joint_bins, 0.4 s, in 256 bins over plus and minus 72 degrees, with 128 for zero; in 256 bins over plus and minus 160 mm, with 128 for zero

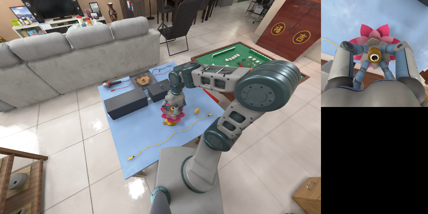R joints 25 -73 -2 126 0 56 126, 397 144 169, 0 0 -100, 23 -97 0, 49, tips 0 -34 157, 34 0 157, 0 34 157, -34 0 157. Torso joints 586. Base. Head 8 56. Camera 10 173 746, 55 8 -83, 14 -99 0

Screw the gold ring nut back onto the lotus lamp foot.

130 125 129 126 129 129 43 80 128 128 128 128 128 128 128 128 128 128 128 128 128 128 128 128 128 128
